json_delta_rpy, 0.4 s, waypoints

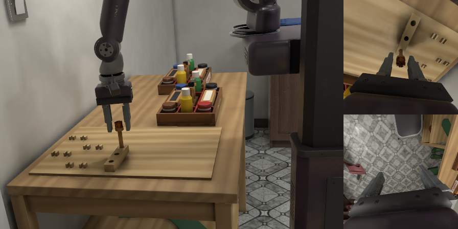R 310 -159 354, 0 0 -100, 0 100 0, 94. L 17 572 95, 0 -1 -100, -11 99 -1, 40. Base. Camera -994 297 480, 94 11 -33, 9 -99 -8

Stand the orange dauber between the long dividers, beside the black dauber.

{"right": {"position": {"x": 0.0, "y": 0.1, "z": 0.0}}, "left": {"position": {"x": 0.6, "y": 0.1, "z": 0.3}, "grip": 0.00}}
